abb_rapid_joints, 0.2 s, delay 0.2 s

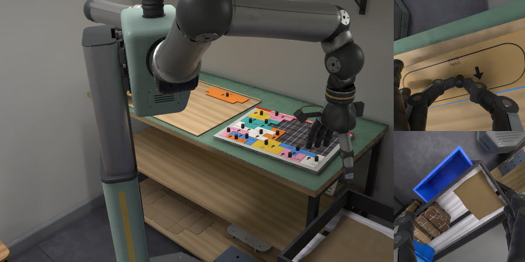R joints 3 126 -5 114 -71 32 27, 382 -499 340, 0 0 -100, 0 100 0, 126, tips 0 -75 145, 23 74 147, 0 74 147, -23 74 147. L joints 83 130 -114 71 -63 13 -42, -60 774 79, 0 0 -100, -24 97 0, 7, tips 0 14 144, 23 -84 142, 0 -11 146, -23 -81 144. Torso joints 799. Base. Camera -60 -1249 873, 15 86 -48, 98 -20 -5
T_ROB_R: MoveAbsJ [2.5,126.3,-5.4,114.1,-71.5,31.8,26.9], vmax, fine, tool0;
T_ROB_R: g_MoveTo 126.1;
T_ROB_R: Set_thumb [0.0,-75.3,145.1];
T_ROB_R: Set_index [23.0,73.7,146.7];
T_ROB_R: Set_middle [0.0,73.7,146.7];
T_ROB_R: Set_ring [-23.0,73.7,146.7];
T_ROB_L: MoveAbsJ [83.1,130.0,-114.4,71.1,-62.8,13.3,-42.5], vmax, fine, tool0;
T_ROB_L: g_MoveTo 7.2;
T_ROB_L: Set_thumb [0.0,13.9,144.1];
T_ROB_L: Set_index [23.0,-84.2,142.2];
T_ROB_L: Set_middle [0.0,-11.0,146.1];
T_ROB_L: Set_ring [-23.0,-81.4,143.7];
Set_torso [799.0];
Set_base [0.0,0.0,0.0];

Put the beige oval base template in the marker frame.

T_ROB_R: Set_index [23.0,73.6,146.8];
T_ROB_R: Set_middle [0.0,73.6,146.8];
T_ROB_R: Set_ring [-23.0,73.6,146.8];
T_ROB_L: MoveAbsJ [82.2,131.0,-112.1,75.4,-63.7,11.5,-39.7], vmax, fine, tool0;
T_ROB_L: g_MoveTo 0.0;
T_ROB_L: Set_thumb [0.0,-7.3,133.3];
T_ROB_L: Set_index [23.0,-78.0,145.0];
T_ROB_L: Set_middle [0.0,20.8,126.9];
T_ROB_L: Set_ring [-23.0,-78.4,145.2];
Set_base [0.1,-0.1,0.0];
